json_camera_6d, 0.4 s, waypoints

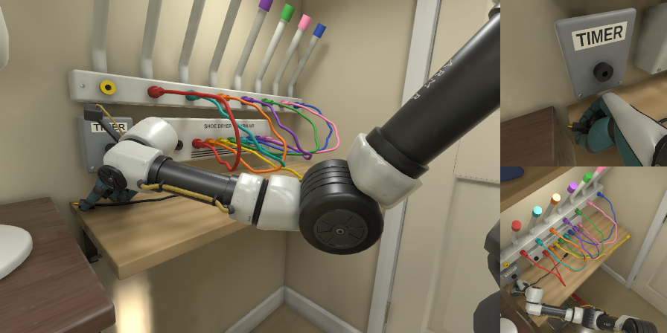R -332 75 501, -68 73 -1, -19 -16 97, 7, tips 15 30 124, 16 61 126, 7 43 73, -10 40 65, -21 39 59. Base. Camera 979, 3 -98 -20
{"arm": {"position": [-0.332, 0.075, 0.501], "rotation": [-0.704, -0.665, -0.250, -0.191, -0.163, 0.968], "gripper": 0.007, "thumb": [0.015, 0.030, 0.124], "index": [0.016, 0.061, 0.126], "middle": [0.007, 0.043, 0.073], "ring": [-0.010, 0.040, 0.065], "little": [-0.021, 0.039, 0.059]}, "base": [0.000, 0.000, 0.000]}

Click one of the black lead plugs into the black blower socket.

{"arm": {"position": [-0.331, 0.079, 0.495], "rotation": [-0.706, -0.664, -0.247, -0.191, -0.157, 0.969], "gripper": 0.000, "thumb": [0.016, 0.044, 0.120], "index": [0.018, 0.048, 0.121], "middle": [0.007, 0.043, 0.069], "ring": [-0.010, 0.040, 0.061], "little": [-0.020, 0.040, 0.054]}, "base": [0.000, 0.000, 0.000]}
